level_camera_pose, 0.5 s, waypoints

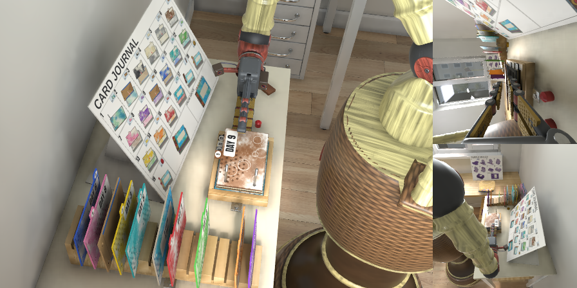R 105 1013 891, -13 16 -98, 3 99 16, 13. Camera 1876, 3 77 64, 100 -5 0
R526753473487516402503599516013

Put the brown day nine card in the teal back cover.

R526752480487516402503599515013
